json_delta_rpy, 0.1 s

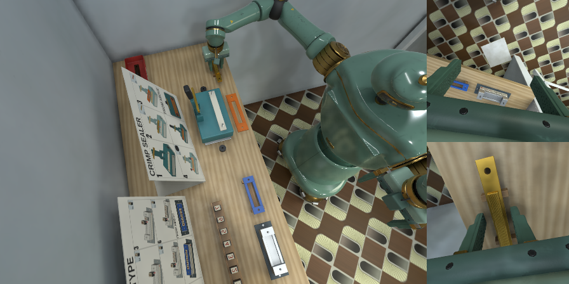R 515 -522 29, -1 -1 -100, 99 -13 -1, 40. L 381 239 278, 0 0 -100, 0 100 0, 110. Base. Camera 793 145 876, -13 -35 -93, -92 39 -2

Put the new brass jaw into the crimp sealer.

{"right": {"position": {"x": 0.1, "y": 0.7, "z": 0.0}, "rotation": {"roll": 0.2, "pitch": -0.4, "yaw": -0.5}, "grip": 0.00}}
